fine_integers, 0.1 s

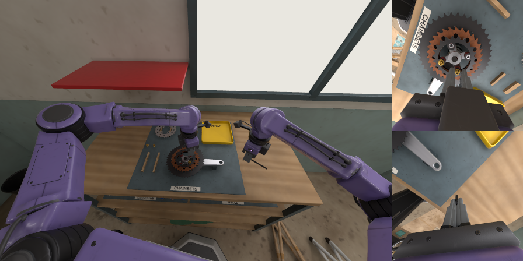R 470 -129 123, 0 0 -100, 89 -45 0, 4. L 471 122 92, 0 0 -100, 84 54 0, 16. Base. Head 13 46. Camera 129 17 598, 68 15 -72, 22 -98 0
47003,-12930,12339,26756,16419,6,421,47072,12165,9176,-15049,-27569,-68,1553,0,0,0,2198,7998

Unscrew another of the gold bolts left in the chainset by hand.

46990,-12915,12364,26754,16416,3,0,47086,12168,8562,-15211,-27496,-46,1553,25,-1,0,2184,8005
